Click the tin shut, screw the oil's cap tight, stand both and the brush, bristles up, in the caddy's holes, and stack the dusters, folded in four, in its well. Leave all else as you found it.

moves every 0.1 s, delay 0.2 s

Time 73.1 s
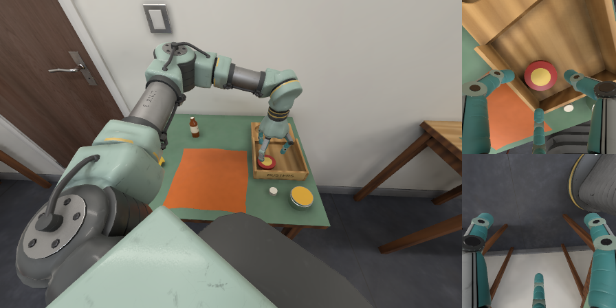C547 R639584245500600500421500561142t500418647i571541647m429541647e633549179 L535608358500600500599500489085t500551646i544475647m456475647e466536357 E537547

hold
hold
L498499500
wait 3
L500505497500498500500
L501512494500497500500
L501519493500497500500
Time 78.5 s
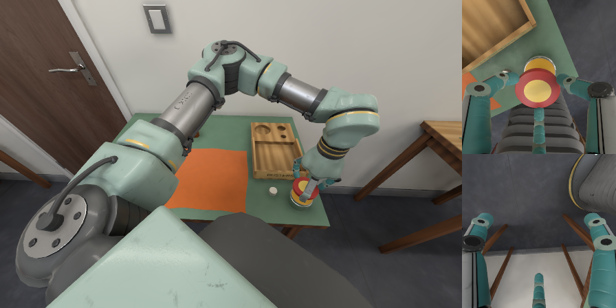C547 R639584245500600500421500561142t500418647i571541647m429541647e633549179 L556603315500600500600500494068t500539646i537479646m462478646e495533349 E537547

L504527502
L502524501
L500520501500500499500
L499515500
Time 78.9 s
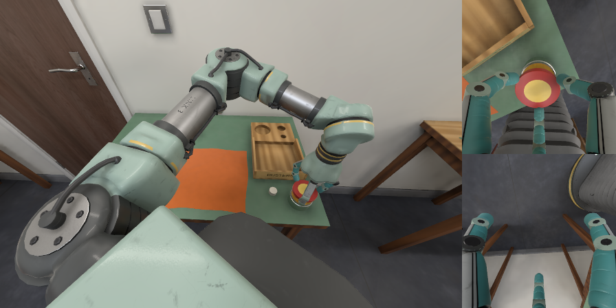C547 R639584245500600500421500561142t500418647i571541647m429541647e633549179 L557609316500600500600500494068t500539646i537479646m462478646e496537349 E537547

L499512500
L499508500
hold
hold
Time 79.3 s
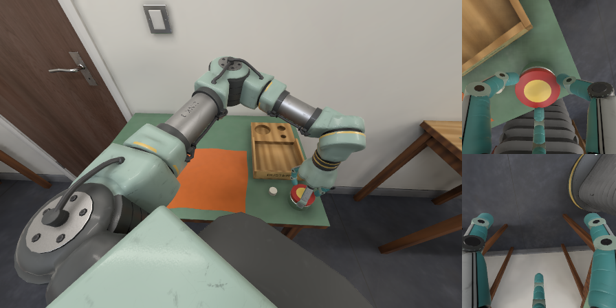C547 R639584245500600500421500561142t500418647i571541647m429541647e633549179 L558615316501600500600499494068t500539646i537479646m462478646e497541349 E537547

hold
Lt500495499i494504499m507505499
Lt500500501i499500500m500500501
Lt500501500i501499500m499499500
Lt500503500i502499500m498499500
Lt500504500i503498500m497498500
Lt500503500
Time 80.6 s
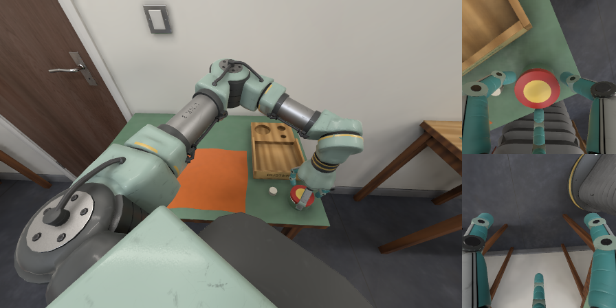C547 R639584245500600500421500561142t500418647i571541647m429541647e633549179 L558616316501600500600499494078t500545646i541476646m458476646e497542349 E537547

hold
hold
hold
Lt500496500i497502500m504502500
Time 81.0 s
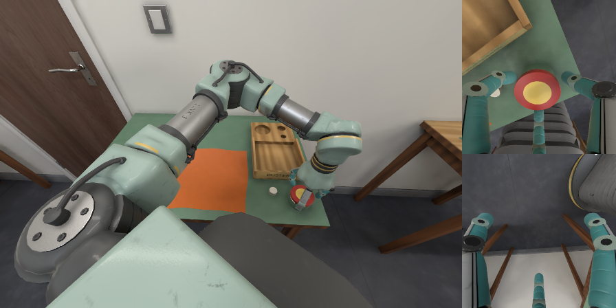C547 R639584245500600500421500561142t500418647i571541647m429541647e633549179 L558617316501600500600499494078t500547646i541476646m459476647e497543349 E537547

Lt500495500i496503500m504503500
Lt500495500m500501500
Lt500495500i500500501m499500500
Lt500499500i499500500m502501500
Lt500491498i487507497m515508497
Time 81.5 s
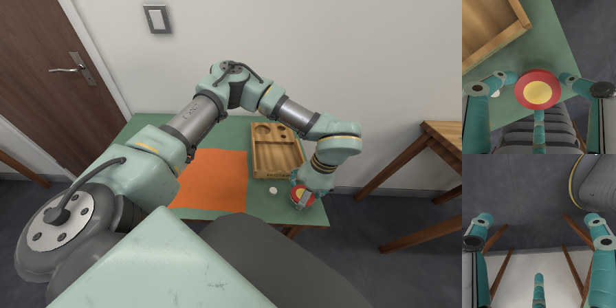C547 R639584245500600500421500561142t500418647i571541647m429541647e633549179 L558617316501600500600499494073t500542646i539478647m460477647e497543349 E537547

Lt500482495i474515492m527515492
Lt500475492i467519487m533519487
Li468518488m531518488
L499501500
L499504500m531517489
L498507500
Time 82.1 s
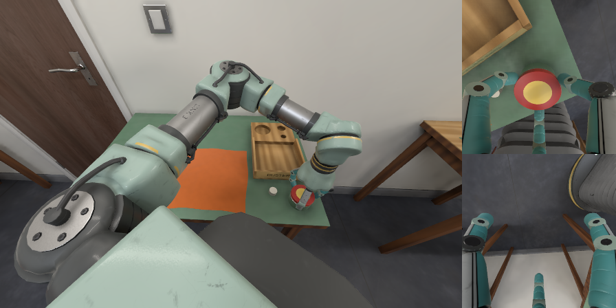C547 R639584245500600500421500561142t500418647i571541647m429541647e633549179 L558617316501600500600499494068t500540646i537478646m463479646e497543349 E537547

L498509500
hold
L498507500
L498501500
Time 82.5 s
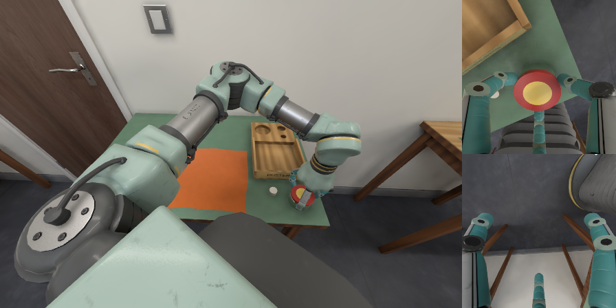C547 R639584245500600500421500561142t500418647i571541647m429541647e633549180 L558618317501600500600499494068t500540646i537478646m463479646e497543350 E537547

L498495500
L498489500
L498485499
L498485499
L498489499
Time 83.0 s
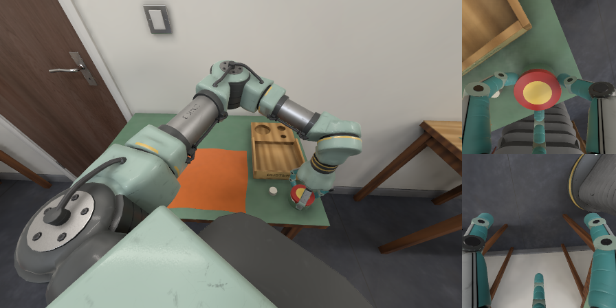C547 R639584245500600500421500561142t500418647i571541647m429541647e633549180 L558617316501600500600499494068t500540646i537478646m462479646e497543349 E537547

hold
L499496500
hold
hold
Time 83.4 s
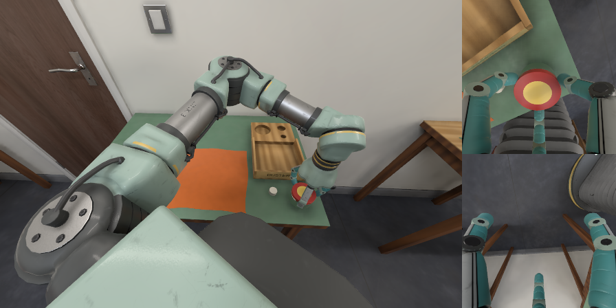C547 R639584245500600500421500561142t500418647i571541647m429541647e633549179 L558614316501600500600499494068t500540646i537478646m462479646e497541349 E537547

hold
L499503499
L499508499
L499511500500500501500
L499511500
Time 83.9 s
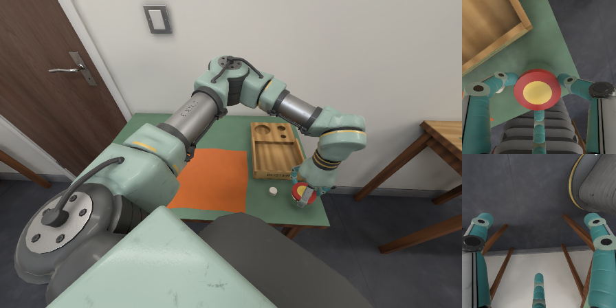C547 R639584245500600500421500561142t500418647i571541647m429541647e633549179 L558614316501600500600499494068t500540646i537478646m462479646e497540349 E537547

L499507500
hold
hold
hold
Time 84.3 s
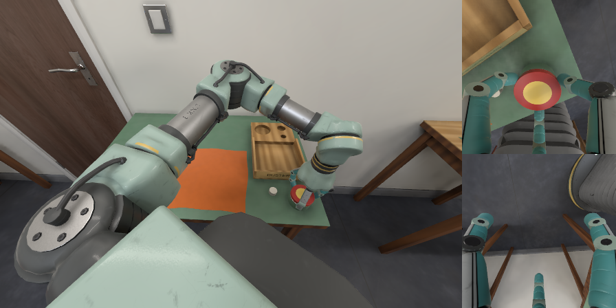C547 R639584245500600500421500561142t500418647i571541647m429541647e633549179 L558617316500600500600500494068t500540646i537478646m462479646e497543349 E537547

L499501500t500488497i484510496m516509496
Lt500499500i500500501m500500501
Lt500502500i501499500m499499500
Lt500503500i502499500m498499500
Lt500504500i503499500m498499500
Lt500509500i506497500m494496500
Lt500509501i507497500m493496500
Li504498500m496497500
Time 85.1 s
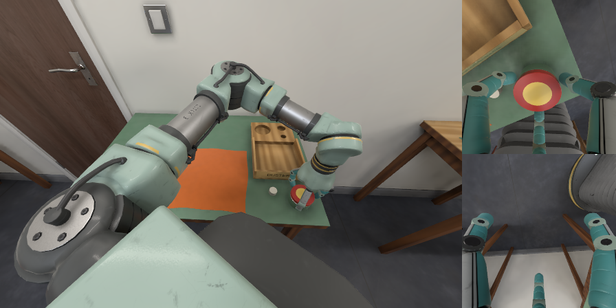C547 R639584245500600500421500561142t500418647i571541647m429541647e633549180 L558618316500600500600500494075t500543646i540476646m460477647e498543349 E537547

hold
hold
Lt500501500
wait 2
L498487499t500491500i493505500m507504500
L496474501500499500500t500488500i490506500m510506500
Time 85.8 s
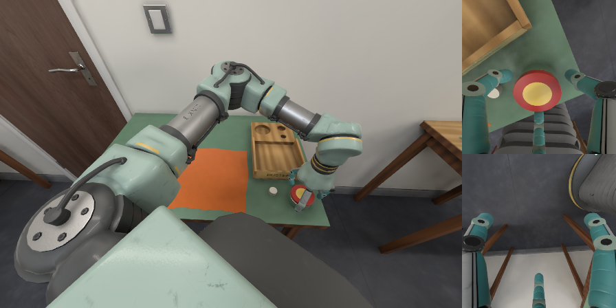C547 R639584245500600500421500561142t500418647i571541647m429541647e633549179 L558618316500600500600500494089t500553647i545473646m454474647e498543349 E537547

L486463510500493500500t500488500i490506500m510506500
L474460521500485500500t500488500i490506500m510506500
L459466533500476500500t500488500i490506500m511506500
L449473541500471500500t500492500i493504500m507504500
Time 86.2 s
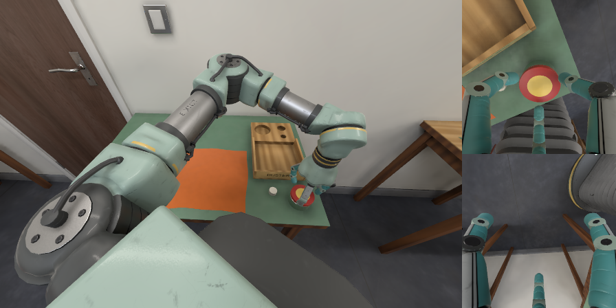C547 R639584245500600500421500561142t500418647i571541647m429541647e633549180 L556611318500600500600500497067t500541647i536479647m463479647e496539349 E537547

L443479546500467500500t500493498i491505498m509505498
L441482548500466500500t500497500i498501500m503502500
L440483549500465500500t500495499i495503499m506503499
L440484549500465500500t500489497i487507496m513508495
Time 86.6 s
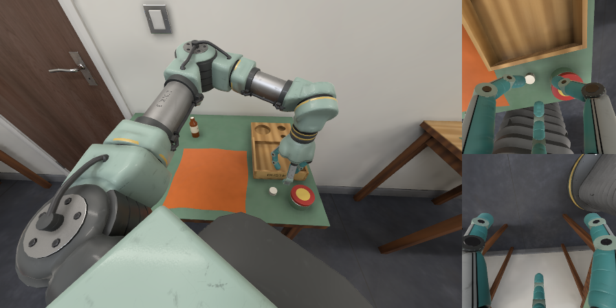C547 R639584245500600500421500561142t500418647i571541647m429541647e633549179 L541603330500600500596500528045t500530646i526485646m473485646e479534355 E537547

L439486549500465500500t500499500i498501500m502501500
L440487549500465500500t500504501i502499501m497498501
L439489549500465501500m493496503
L439490549500465501500
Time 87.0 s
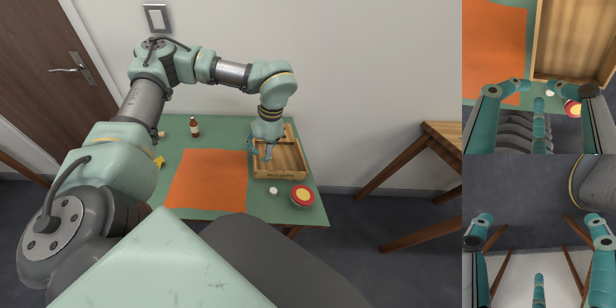C547 R639584245500600500421500561142t500418647i571541647m429541647e633549179 L523598346501600500579499561030t500524645i520488644m481489644e456533357 E537547

L439490550500465501500
L439491550500464500500
L440492550500464500500
L440494549501465500500
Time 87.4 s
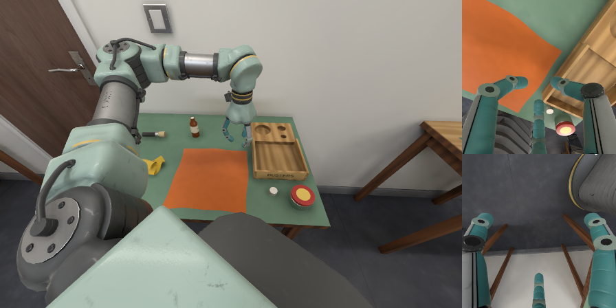C547 R639584245500600500421500561142t500418647i571541647m429541647e633549179 L505595361500600500551500586041t500529646i524486646m475486647e437534354 E537547

L439495549500465501500
L439496549501465501500
L439497549500464501500
L440498549500464500500
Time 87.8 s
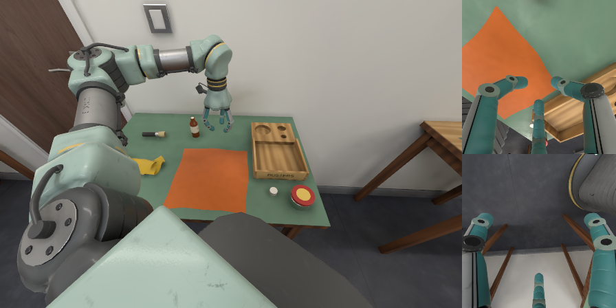C547 R640584245500600500421500561142t500418647i571541647m429541647e633549179 L487593377500600500515500599041t500529646i525486646m475486647e423536350 E537547

L441498548500466500500
L444498545501468500500
L453498537501473501500e497499498
L464499528501479501500
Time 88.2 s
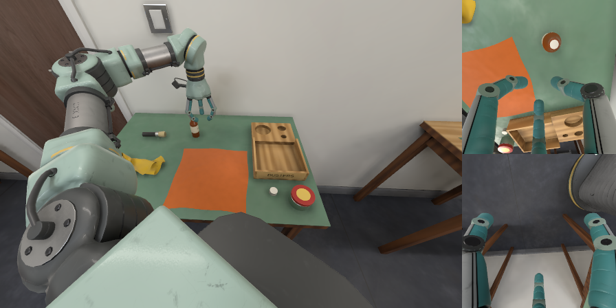C547 R640584245500600500421500561142t500418647i571541647m429541647e634549179 L469593393501600499477501597041t500529646i525486646m475486647e416539347 E537547

L478498517501487501500
hold
hold
hold
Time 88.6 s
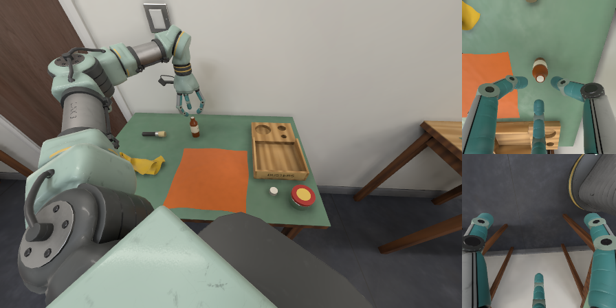C547 R640583245500600500421500561142t500418647i571541647m429541647e634549179 L458593402500600500456500590041t500529646i525486646m475486647e414538346 E537547

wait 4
L501498499
hold
hold
hold
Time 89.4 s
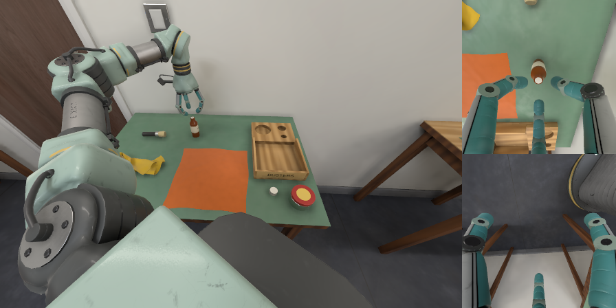C547 R640583245500600500421500561142t500418647i571541647m429541647e634549179 L457593402500600500455500589041t500529646i525486646m475486647e414538346 E537547

hold
L499506498
L499513498
L499520498
L500523499
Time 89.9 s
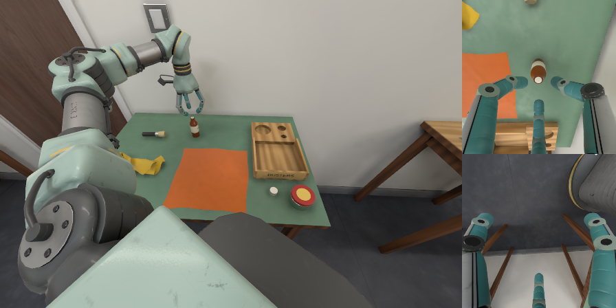C547 R640583245500600500421500561142t500418647i571541647m429541647e634549179 L458593402500600500455500589041t500529646i525486646m475486647e415538346 E537547

L500522499
L500519499
L499512499
hold
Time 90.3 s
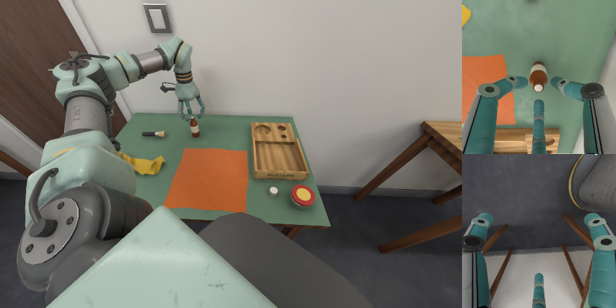C547 R640583245500600500421500561142t500418647i571541647m429541647e634549179 L458600402500600500455500590041t500529646i525486646m475486647e414541346 E537547

hold
hold
hold
Rt500504500i497498500m503498500 Lt500496500i497501500m503502500
Rt500512500i490494500m510494500 Li497502500m504502500
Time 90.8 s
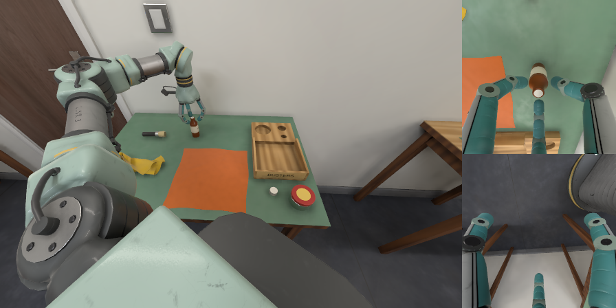C547 R640583245500600500421500561142t500418647i571541647m429541647e634549179 L457603402500600500455500589041t500529646i525486646m475486647e414542346 E537547

Ri490494500m510494500 Lt500496500m504503500
Rt500510499i491495499m509495499 Lt500496500i497502500m504503500
Rt500507500i491495500m509495500 Lt500496500i497502500m504502500
Rt500506500i490495500m510495500 Lt500496500i497502500m504502500
Rt500505500i490494500m510494500 Lt500496500i497502500m505502500
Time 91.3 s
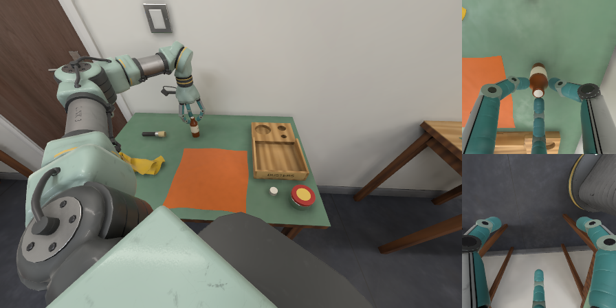C547 R640583245500600500421500561122t500430647i560535647m440535647e634549179 L457603402500600500455500589033t500525646i522488646m479488647e414542346 E537547

Rt500506500i490494500m510494500 Lt500496500i497502500m504502500
Rt500507500i490494500m510494500 Lt500496500i497502500m504503500
Rt500508500i490494500m510494500 Lt500496500i496502500m504503500
Rt500508500i490494500m510494500 Lt500496501m505503500
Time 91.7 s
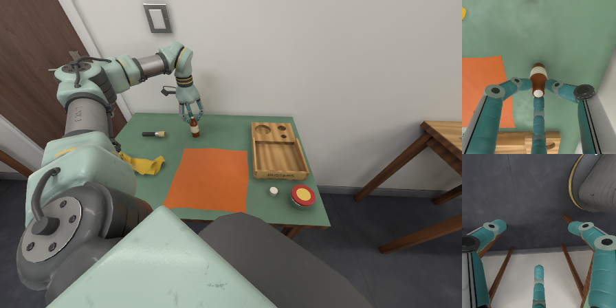C547 R640583245500600500421500561100t500438647i549528647m451528647e634549179 L457603402500600500455500589023t500519646i518490646m484491647e414542346 E537547

Rt500509500i490494500m510494500 Lt500496501i496502501m505503500
Rt500509500i495497500m505497500 Lt500498499i498501499m504502498
Rt500509500i495497500m505497500 Lt500493496i491505495m510506494
Rt500512500i496498500m504498500 Lt500488493i484509490m516509489
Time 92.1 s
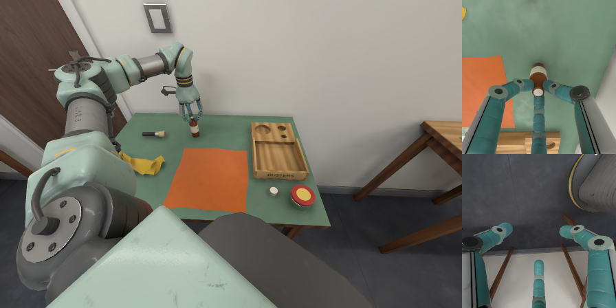C547 R640583245500600500421500561076t500448647i537521647m463521647e634549179 L457603402500600500455500589016t500516647i516491647m487493648e414542346 E537547

Rt500501499i497498499m503498499 L500499499t500486492i482510489m518510488
Rt500506498i489494497m511494497 Lt500489494i486508492m515508491
Rt500505500i499500500m501500500 Lt500491495i487507493m513508492
Rt500508500i494496499m506496499
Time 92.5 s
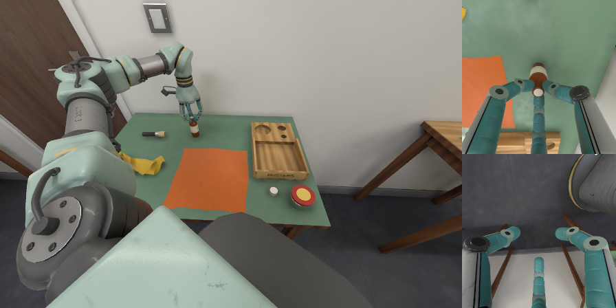C547 R640583245500600500421500561060t500459647i532518647m468518647e634549179 L457603402500600500455500589013t500514646i514492646m489493646e414542346 E537547

Rt500500501i504502501m496502501
Rt500500501 L500496499
L500486498
Rt500501500 L502474496
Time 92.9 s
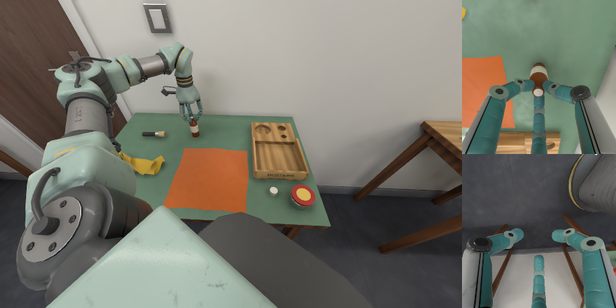C547 R640583245500600500421500561049t500464646i527515646m473515646e634549179 L457603402500600500455500589014t500515646i515492646m489494646e414542346 E537547

L511461487500500498500
L522453477500500497500
L533451466499500495500t500488494i485508491m515508491
R499499499500499500500 L539451459499500494500t500487493i483509489m517509489
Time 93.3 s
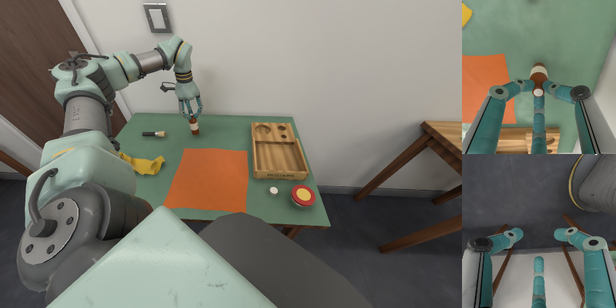C547 R640583245500600500421500561055t500464647i531518646m469518646e634549179 L458598401500600500455500589014t500515646i515492646m489494646e414540346 E537547

R495500502501494502500 L542452455499500494500t500485493i481510489m519510488
R490501506502486504500 L543453454499500493500i481510489
R482503512504475507500 L544454453499500493500
R474504517506465509500 L544454453498500493500e513480503
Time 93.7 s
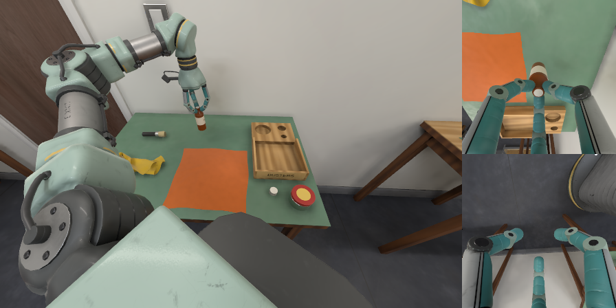C547 R639583245500600500420500560055t500464647i531518646m469518646e634549179 L469583390506600500455503589013t500515646i514493645m489494646e413536345 E537547

R467506522508455512500 L544455453498500493500
R462507525510448514500 L545455453498500493500
R458507527513444515500 L545456453499500493500
R456506527516442516500 L545456453499500493500
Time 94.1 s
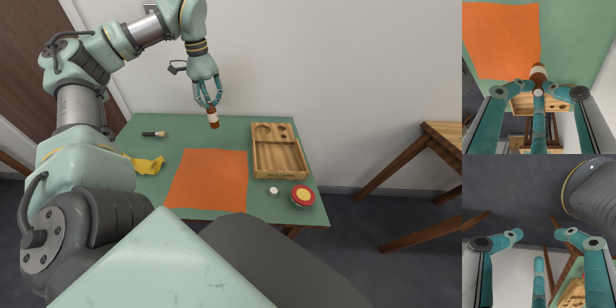C547 R632585250491599503405490531055t500464647i531518646m469518646e634550182 L483569376513599499456507589013t500514646i514492646m489493646e416531345 E537547

R454505527519442517500 L545457452499500493500
R453503526522443518500 L545457452499500493500
R453502525525444518500 L546458451499500493500
R452500524527446519500 L546458451499500493500
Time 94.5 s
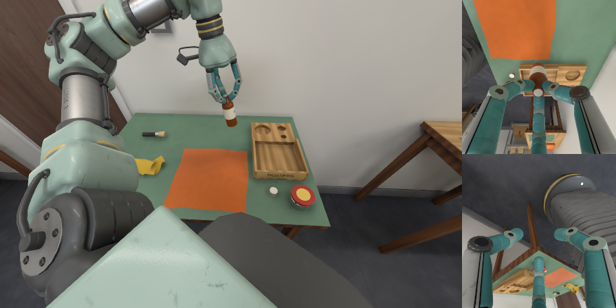C547 R619587259471596506408474469055t500464647i531518646m469518646e635554189 L498556362520598498456511589013t500514646i514492646m489493646e423525347 E537547

R452497523530448519500 L546459451499500493500
R452495522533450520500 L546459452499500493500
R452492520536452521500 L546460451499501492500
R453490519539454523500 L546460451498501492500e545474497
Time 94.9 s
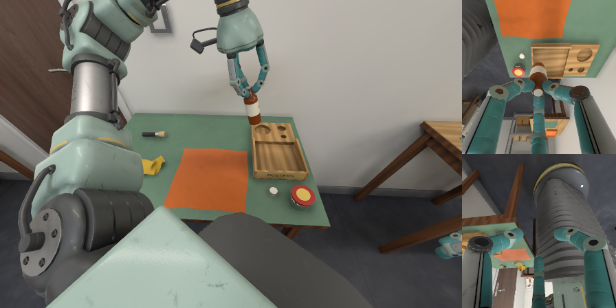C547 R603588267449586507449476418055t500464647i531518646m469518646e635559196 L513543347527596498457514589013t500514646i514492646m489493646e434518349 E537547

R454487518541457524500 L547461451498500492500
R455485517544460524500 L547462450499500492500
R457482516546464525500 L547463450499500492500
R459479515548468526500 L548464450499500492500
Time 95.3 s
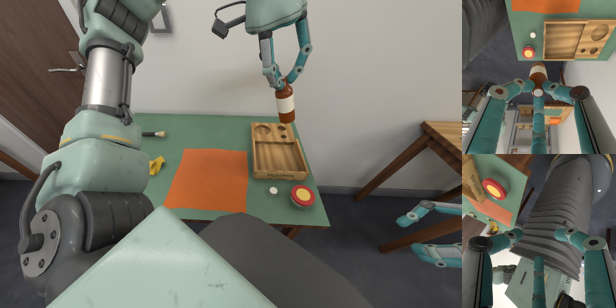C547 R588585274427568506499507400055t500464647i531518646m469518646e634567204 L527531332535594496458519589013t500514646i514492646m489493646e447510348 E537547

R461476514550472528500 L547464450499500493500
R464474514552476529500e481545526 L547464450499500493500
R468472513553481530500 L546467451499500493500
R471470513554485531500 L545474455499500493500
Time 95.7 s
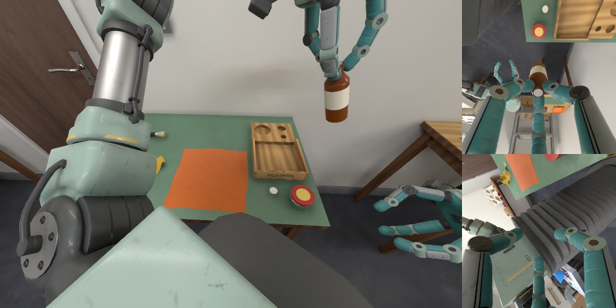C547 R575579279410544503525557422055t500464647i531518646m469518646e631577211 L543520317542591496460523589013t500514646i514492646m489493646e463501344 E537547

R476468513555490531500 L536489467
R480467513555495532500 L526504480
R485466514554501533500 L514509492
R490466514553506534500 L506507497500501498500
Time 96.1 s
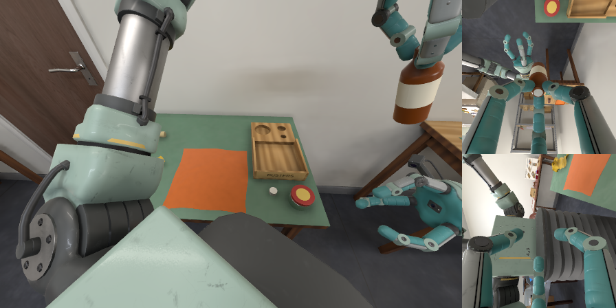C547 R565569283401511501511595471055t500464647i531518646m469518646e624591219 L557511303547588495461526589013t500514646i514492646m489493646e477494337 E537547

R496466514552512535500
R501467514550517536500
R508469515548523536500
R513472516545528536500
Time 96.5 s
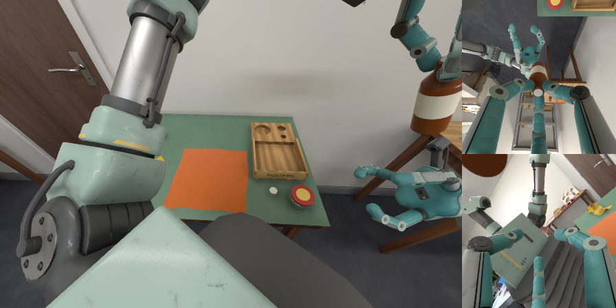C547 R562558287403476500477593529055t500464647i531518646m469518646e612606227 L561514301549587495462527589013t500514646i514492646m489493646e480496337 E537547

R519476517540533535500
R523481517536536534500
R525485516529535531500 Lt501486492m518511488
R523488515524532527500
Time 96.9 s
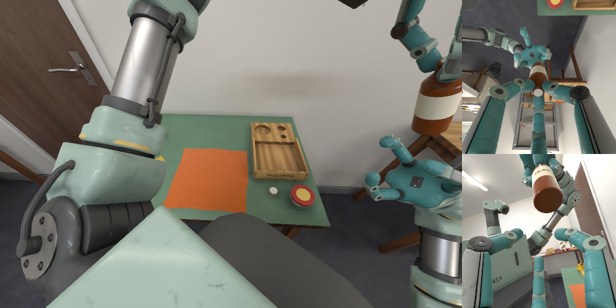C547 R566548293420441503463554576055t500464647i531518646m469518646e594619234 L561514301549587495463527589013t500514646i514492646m489493646e480496337 E537547

R519491511517525521500 L499499499
R513494508512519516500
R508496504507511510500
R504497502504506505500
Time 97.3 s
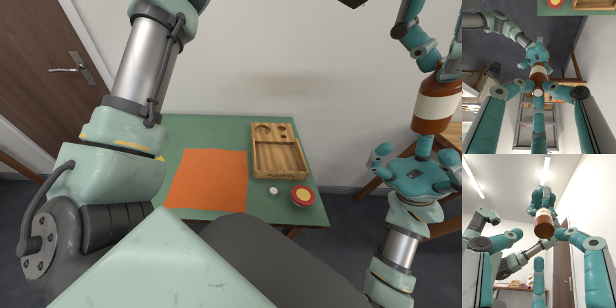C547 R574543298443418506483519597055t500464647i531518646m469518646e577626241 L561514301549587495463527589013t500514646i514492646m489494646e481496337 E537547

hold
hold
hold
hold
